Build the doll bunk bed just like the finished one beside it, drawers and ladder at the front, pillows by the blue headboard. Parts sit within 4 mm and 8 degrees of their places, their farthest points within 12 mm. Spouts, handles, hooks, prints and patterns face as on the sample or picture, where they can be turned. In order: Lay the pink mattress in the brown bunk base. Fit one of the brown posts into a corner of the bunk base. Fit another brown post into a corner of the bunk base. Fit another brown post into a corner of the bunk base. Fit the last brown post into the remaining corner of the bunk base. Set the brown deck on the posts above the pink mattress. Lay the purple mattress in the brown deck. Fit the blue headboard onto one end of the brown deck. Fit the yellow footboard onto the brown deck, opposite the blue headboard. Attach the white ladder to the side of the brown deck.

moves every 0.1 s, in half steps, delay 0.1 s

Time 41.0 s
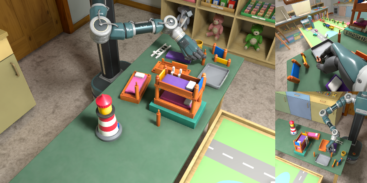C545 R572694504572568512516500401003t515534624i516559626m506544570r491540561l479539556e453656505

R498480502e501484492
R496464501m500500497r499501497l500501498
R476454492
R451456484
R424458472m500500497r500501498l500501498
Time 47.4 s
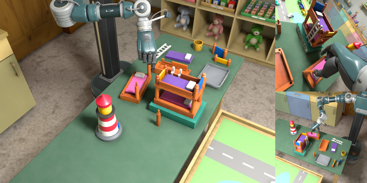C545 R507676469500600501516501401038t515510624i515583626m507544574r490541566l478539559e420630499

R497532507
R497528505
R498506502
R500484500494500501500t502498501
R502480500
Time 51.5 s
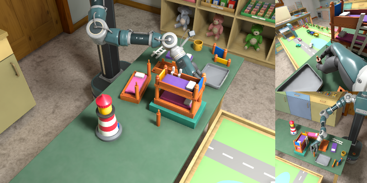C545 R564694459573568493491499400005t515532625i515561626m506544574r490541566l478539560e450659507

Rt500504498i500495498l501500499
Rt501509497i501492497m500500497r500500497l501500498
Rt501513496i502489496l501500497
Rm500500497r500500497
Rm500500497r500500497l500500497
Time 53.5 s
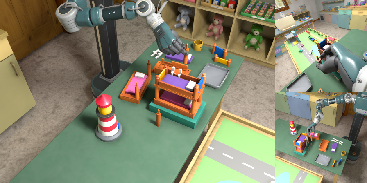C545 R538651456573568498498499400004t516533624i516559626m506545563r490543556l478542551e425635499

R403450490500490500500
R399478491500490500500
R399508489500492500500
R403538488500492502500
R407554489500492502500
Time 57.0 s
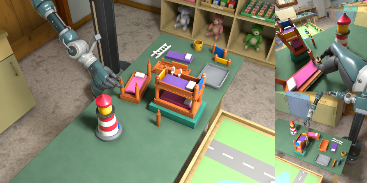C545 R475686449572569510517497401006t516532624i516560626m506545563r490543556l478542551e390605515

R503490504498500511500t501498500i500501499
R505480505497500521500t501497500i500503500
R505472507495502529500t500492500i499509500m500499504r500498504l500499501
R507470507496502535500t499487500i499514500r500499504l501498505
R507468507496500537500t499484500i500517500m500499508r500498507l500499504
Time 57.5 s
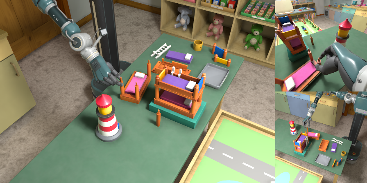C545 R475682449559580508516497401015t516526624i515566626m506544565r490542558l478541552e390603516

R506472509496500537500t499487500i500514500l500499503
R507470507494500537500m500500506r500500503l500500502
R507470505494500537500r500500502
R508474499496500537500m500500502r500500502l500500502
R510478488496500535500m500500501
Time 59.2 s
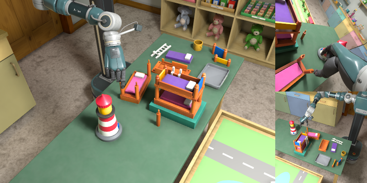C545 R478673440500600501516501401038t515510624i515583625m506544574r490541566l479540559e402613506

R502508498
R500512502
R499514504
R499516506
R501520506
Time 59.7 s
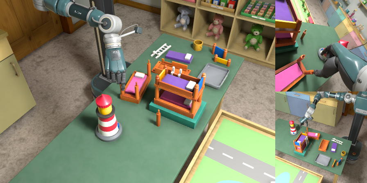C545 R478675439500600500516500401038t515510624i515583625m506544574r490541566l479540559e402614506

R501524506502500502500
R501528506
R499534506
R499534506
R499530504
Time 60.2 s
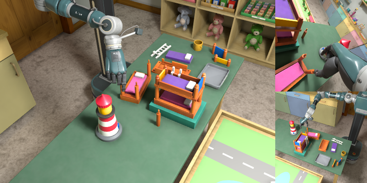C545 R478677440500600502516502401037t514511624i515583625m506544574r490541566l479540559e403615505

R500506500496500501500
R500482498t501497502
R500478500494500499500
R501484504494500499500
Rt500501500
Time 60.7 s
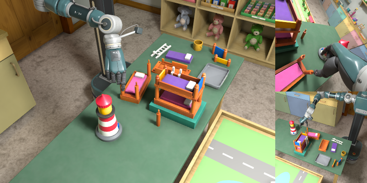C545 R478675439500600501516501401039t515509625i515583625m506544574r490541566l479540559e402614506

Rt500501499
R500494502t500498499i500497500
R500482500t500503499i500492500
R504470497499500496500t500509500i500495500
R512476490502504488500t500512500i500495500
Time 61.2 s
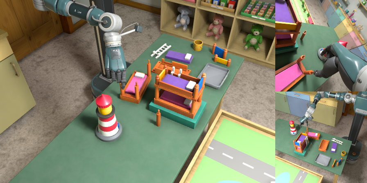C545 R478673439500600500516500401037t515509624i515580626m506544574r490541566l479540559e402614506

R521492478503506479500t500503500i500496500
R531508468504508473500t501513498i502482497m500500498r500500498l500500499
R534516464503510469500t500502500i500498500m500500501r500499500l500499500
R538520463502512465500t500510498i500492498m499500500r500500499
R538520461502512463500t499497501i499507501m500500501r500500501
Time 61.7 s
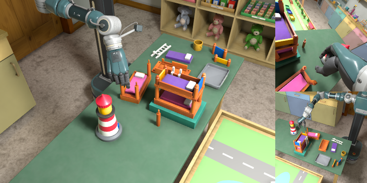C545 R485672433519598502511500401015t516524624i516565624m506544573r490541565l479539559e405617504

R538522461502512463500e523522490
R538524461500512464500e527524489
R538524461500512464500e527528491
R536526463500512465500
R535522466499510468500
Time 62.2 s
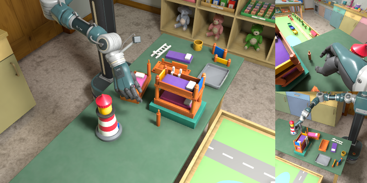C545 R496678421550587500500500400021t515521625i515572625m507544574r490540566l479539559e411623502

R532522470497510470500
R526518475498508474500
R521516482499508480500
R516518487498506486500
R509522494498504490500
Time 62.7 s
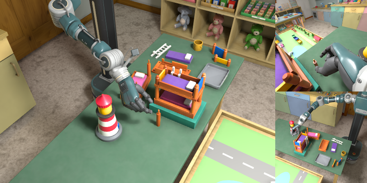C545 R505683413570572495492501400022t515521625i515572625m507544574r490540566l479539559e418631500

R504514499
hold
hold
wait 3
R501498506
hold
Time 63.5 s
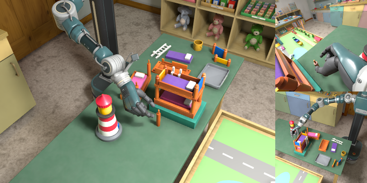C545 R507686411572569493490500400022t515521625i515572625m507544574r490540566l479539559e420634500

R501498506
hold
hold
R509510505498498500500t500507500i500496500
R517522505
R521528505t500507500i500495500
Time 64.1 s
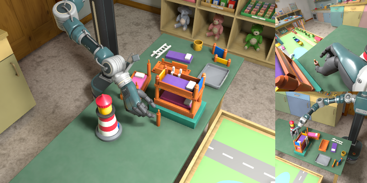C545 R508688412573569493491500400018t515524625i515571625m507544574r490540566l479539559e421634500

R517524503t500506500i500495500
R515520504t500505500i500495500
R511514504t500505500i500495500
R505506505t500505500i500495500
Rt500505500i500495500
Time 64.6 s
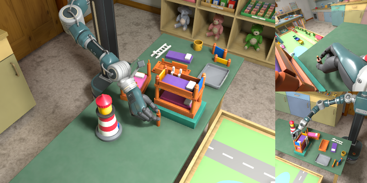C545 R512694411572569493491500400005t515533625i515563625m507544574r490540566l479539559e426639500

R501498506t500501500i500499500
Rt501505498i501495498r500500499
Rt501509497i502491497m500500497r500500497l500501498
Rt501512495i502489496l501500497
Rt501512496m500500497r500500497l501501497
Ri501489497m500500497r500500497l501501498
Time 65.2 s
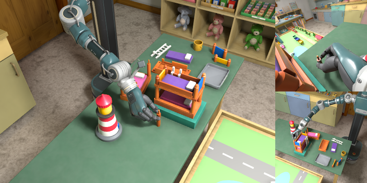C545 R512694411572569493491500400002t515535624i516561625m507544572r490540564l479539557e427639500

R499494504m500500497r500500497l501501498
R499480504m500500497r500500497l500500498
R495462507
R483448519500498500500m500500497r500500497l500500498
R465442530500496500500
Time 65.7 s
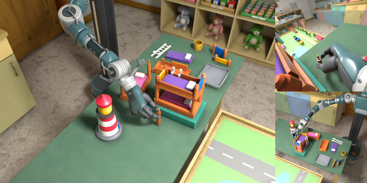C545 R512690411572569493491499400002t515535624i515561625m507544568r490540560l479540554e425638500

R449436545500494500500
R439432557500494500500m500500497r499501498l500501499
R438430565500492500500
R441430571500492500500
R446432578500490500500m500501499r500502499l500501499
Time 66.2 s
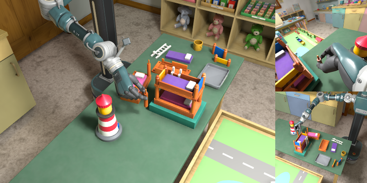C545 R499674423573569496496499400002t515535624i515561625m507544564r490541557l479541552e406621504

R449438586500490500500
R455460597500490498500e447418549
R463486606500488498500e446450554
R474516610502488500500
R484540608502490502500
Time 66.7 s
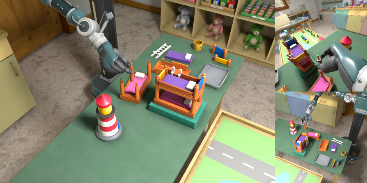C545 R486661445573568502504499400003t515535624i515561625m507545562r490543556l478542551e390598516

R497552606500490500500
R507550602500490500500
R514546595500490500500
R516542584500492500500
R518536570500494500500
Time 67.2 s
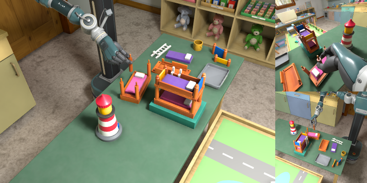C545 R485673472572568508512499401003t515535624i515561625m507545562r490543556l478542551e380606525

R517532556502494502500
R513530538
R508528523
R504518510
hold
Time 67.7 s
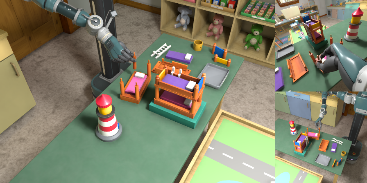C545 R489681485572568512516500401003t515535624i515561625m507545562r490543556l478542551e380613526

hold
hold
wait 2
R500500498
hold
hold
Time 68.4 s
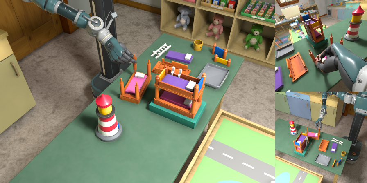C545 R489682485572569512516500401003t515535624i515561625m507545562r490543556l478542551e380613525

hold
R501502504496498499500
R501506504493498497500
R501508504
R501508504498500498500
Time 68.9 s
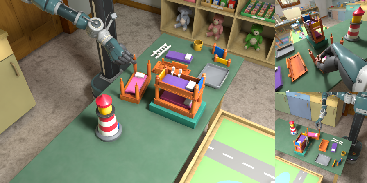C545 R489683485573568511517497401003t515535624i515561625m507545562r490543556l478542551e380615526

R500510502
R500512502
R500508502
hold
hold
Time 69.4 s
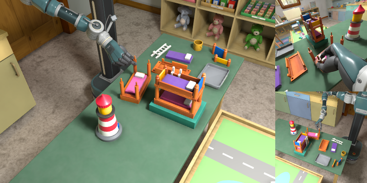C545 R489686485573568510517497401003t515535624i515561625m507545562r490543556l478542551e380617526

hold
Rt500505498i501494498
R502498500t499500500i500499500
Rt500499500i500501500
R502496500500500502500t500499500i500502500
R502488502498500511500t501498500i500502500
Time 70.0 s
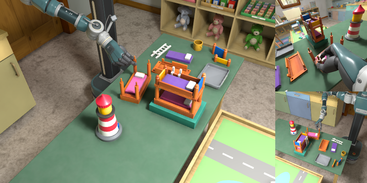C545 R489686485573568510517497401005t515534624i515562626m507545563r490543556l478542551e380617526

R504480501495500521500t500498500i499503500
R507474503495500531500t500491500i500508500m500499504r500500503l500499503
R509470503496500535500t500486500i500513500r500499504
R509470505496500537500t500482500i500516500m499499508r500497505l501498506
R507470505496502537500t500485500i500512500m499499507r500498505l500499503
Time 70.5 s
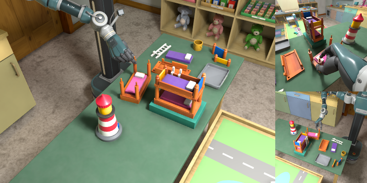C545 R489681484558581508517497402017t515525624i515571626m507544566r490542559l478541553e384609521

R507470503496502539500m500500506r500500504l500500503
R507470503496500539500r500501503l500500502
R510474496496500537500i500501500m500500502r500500502
R510480488494500537500r500500502
R512488476496500535500l501500501
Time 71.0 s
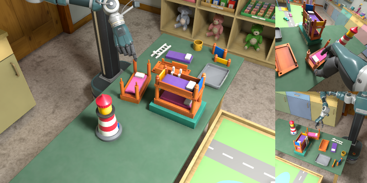C545 R490674484527596504517500401038t515510624i515583626m506543573r490541564l478540558e392610513

R511496468497500531500r500500501
R509498468496502525500
R508498476497500519500l500499501
R504498487
R501498496498500502500
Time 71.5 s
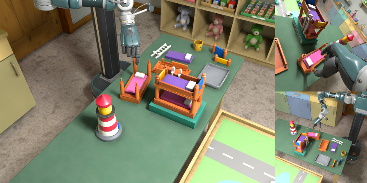C545 R492673476501600502517501401038t515510624i515583626m506543574r490541566l479540559e404614505

hold
hold
R500502500498500500500
R500504498
R498508498498500500500
